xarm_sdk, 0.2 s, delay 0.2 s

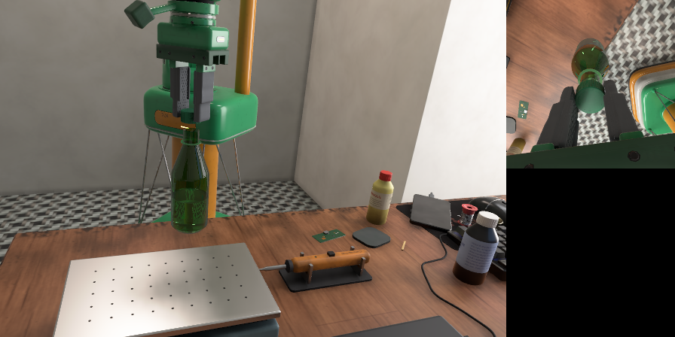R 608 421 203, 0 0 -100, -5 -100 0, 30. Camera 1068 755 330, -84 -41 -36, -46 88 8
arm.set_servo_cartesian([608.4, 420.9, 202.7, 179.9, 0.2, -2.7])
arm.set_gripper_position(272)

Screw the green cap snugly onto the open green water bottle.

arm.set_servo_cartesian([608.6, 421.0, 199.5, 179.9, 0.1, -2.8])
arm.set_gripper_position(1)
